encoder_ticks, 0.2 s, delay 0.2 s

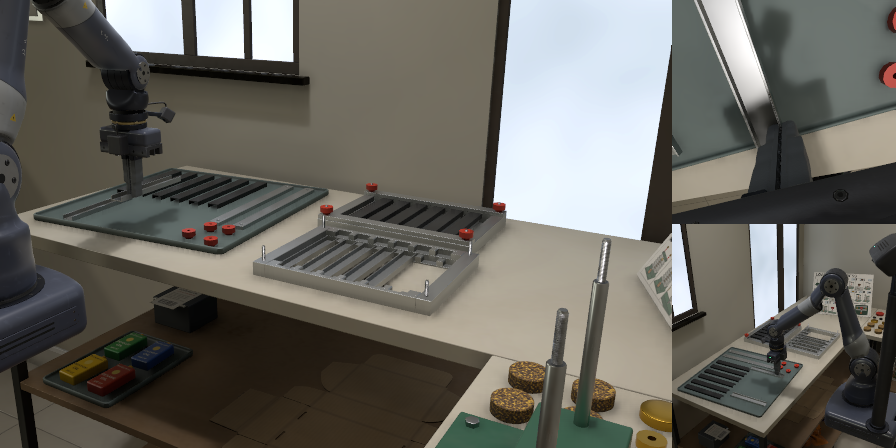R joints -11 28 100 0 52 8, 443 78 85, 0 0 -100, 7 -100 0, 1. Torso joints 511. Base. Camera -505 -889 445, 83 46 -31, 49 -87 1
1918,2371,3187,2048,2637,2135,1,511,0,0,2048

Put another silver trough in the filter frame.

2087,2361,3203,2046,2631,1973,0,511,0,0,2048
